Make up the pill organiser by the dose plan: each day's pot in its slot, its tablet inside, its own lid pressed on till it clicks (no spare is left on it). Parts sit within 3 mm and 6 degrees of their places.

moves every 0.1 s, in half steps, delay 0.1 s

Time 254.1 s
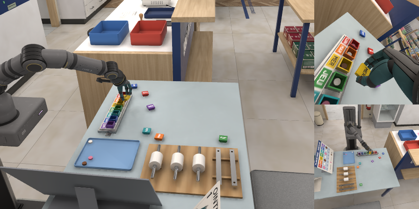C531 R452689590500600500530500595028t513519604i517560605m503560605e382613530

R456524529501462501500
R468520521
R484512509501494501500
hold
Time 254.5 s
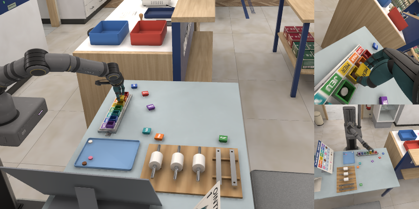C531 R446692594500600500514500599028t512519604i517560605m503560605e383616530

R499500499
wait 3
R499504499
R499508499500502500500
R499512499
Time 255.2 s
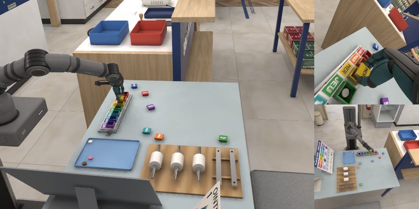C531 R446693594500600500513500599028t512519604i517560605m503560605e383616530

R499512499500502500500
R500514500
R500514500
R500514500
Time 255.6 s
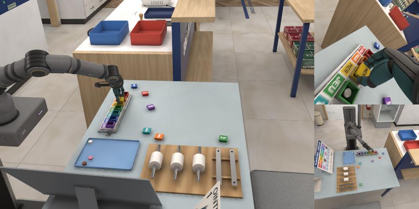C531 R446696594500600500515500599028t512519604i517560605m503560605e384617530

R499512499
R499512499
R499512499
R499514499
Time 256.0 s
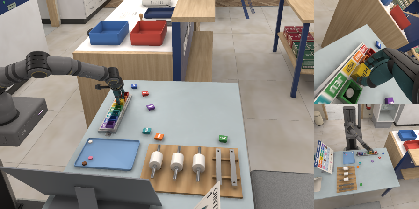C531 R446698594500600500515500599028t512519604i517560605m503560605e384618530

R499518499
R500522497
R500524500
R503500500500500500500t504529490
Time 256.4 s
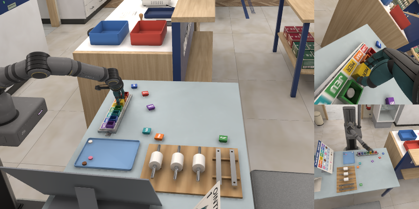C531 R446698594500600501515499599028t511519604i517559605m503560605e385619530

R501500499
hold
hold
hold
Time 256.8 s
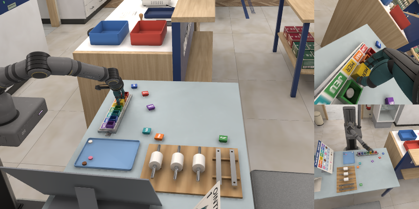C531 R446698594500600501515499599028t512519604i517559605m503560605e384619530

hold
R501500499
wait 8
Rt501519495i500487497m501493498
Rt500505499i500497499m500498499
Rt500499500i500501500m500501500
Rt500499500i500501500m500502500
Rt500498500i500502500m500502500
Rt500498500i500502500m500502500
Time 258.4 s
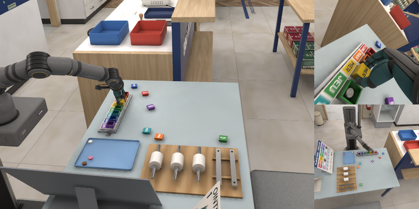C531 R446698594500600501515499599032t512517604i517561605m503562605e384619530

Rt500496500i500504500m500504500
Rm500502500
R499488501t500493500i500504500m500505500
R497464506t501487499i500510500m500511500
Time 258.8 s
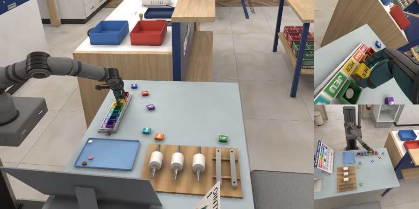C531 R446698594500600501515499599037t512515604i517564605m503564605e384618530

R491442517499508501500t501486499i501511500m500513500
R484444539499528501500t501494500i501506500m501509500
R477458564499550501500t500500501i501501500m501501501
R471472587499566501500t500503501m500497501
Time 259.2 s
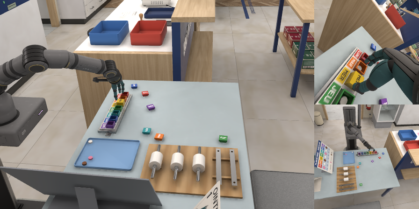C531 R444689600500600500529500596058t513504604i518573605m504575605e381610534

R468480595500572500500i500499500m500497500
R469482591500568500500t500502500i500499500
R476484577501556499500
R487488548501536499500
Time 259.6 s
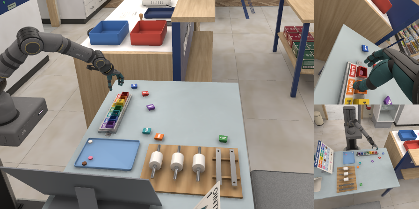C531 R439686616499600500564501577053t513506605i518572605m504572605e372599552

R494492520
hold
hold
hold
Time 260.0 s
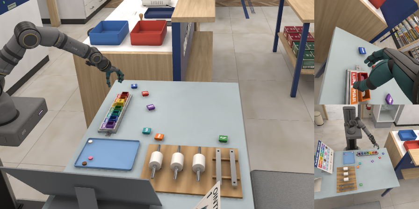C531 R438685619499600500570500572053t513507605i518572605m504572605e369598557

B502500500
B509498500
B522494500
B536491500
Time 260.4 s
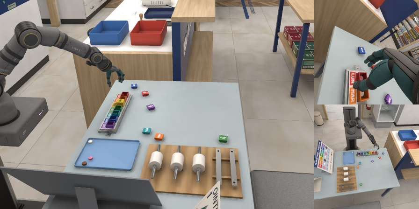C531 R441685618500600500570500572053t513507605i518572605m504572605e374598555

R507502496 B548488500
B555486500
B558485500
B557486500
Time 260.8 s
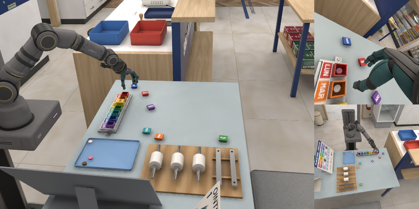C531 R463685609499600500570500572053t513507605i518572605m504572605e395598546

B553487500
B545489500
B534491500
B520495499
